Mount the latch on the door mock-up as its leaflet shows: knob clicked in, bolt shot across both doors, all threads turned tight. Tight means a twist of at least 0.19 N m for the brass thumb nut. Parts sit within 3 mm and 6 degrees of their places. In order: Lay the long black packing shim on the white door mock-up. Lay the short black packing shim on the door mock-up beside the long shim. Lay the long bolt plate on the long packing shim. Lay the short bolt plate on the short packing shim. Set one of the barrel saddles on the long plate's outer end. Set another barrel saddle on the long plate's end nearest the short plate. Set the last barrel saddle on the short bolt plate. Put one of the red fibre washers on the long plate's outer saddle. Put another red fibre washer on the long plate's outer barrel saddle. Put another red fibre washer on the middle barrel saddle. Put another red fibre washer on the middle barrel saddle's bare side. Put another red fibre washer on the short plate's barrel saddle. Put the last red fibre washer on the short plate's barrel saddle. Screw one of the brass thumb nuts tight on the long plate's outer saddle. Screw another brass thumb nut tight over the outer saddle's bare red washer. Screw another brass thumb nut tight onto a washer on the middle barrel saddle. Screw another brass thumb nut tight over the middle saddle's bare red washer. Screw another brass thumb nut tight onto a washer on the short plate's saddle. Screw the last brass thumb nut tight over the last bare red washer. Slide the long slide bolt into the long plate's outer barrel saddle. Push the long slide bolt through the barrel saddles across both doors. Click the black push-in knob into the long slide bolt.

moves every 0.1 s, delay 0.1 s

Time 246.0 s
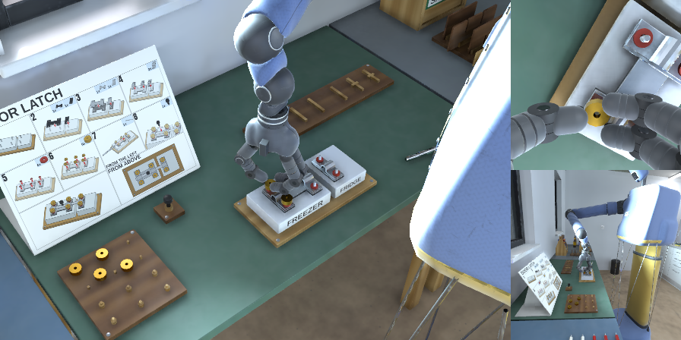C545 R510762501500600500584500445011t500481659i515515660m485516661e555631587

R501500497500548499500e504506501
R501499497500549500500
R501499497500550500500
R501499497499550500500e509510502
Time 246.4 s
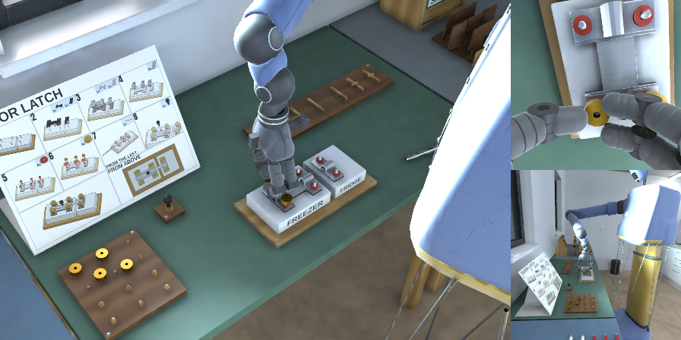C545 R510762501500600501527501404011t500481659i515515660m485516661e557635588

R501499498499551500500
R500499498500551500500
R500499498500551500500e507510501
R500499498499551500500
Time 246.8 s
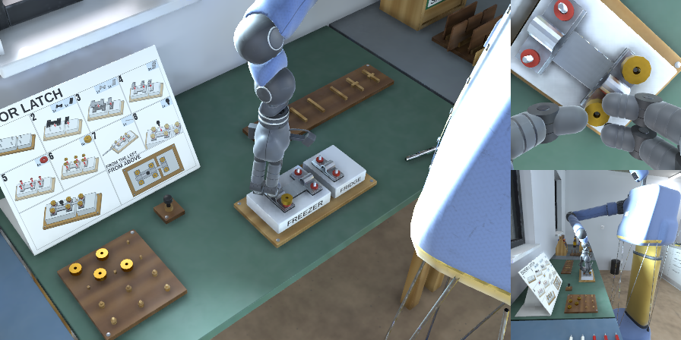C545 R510762501500600501456500410011t500481659i515515660m485516661e559638588

R500499498499542500500
R500499498500522500500
R500499498500507500500
hold
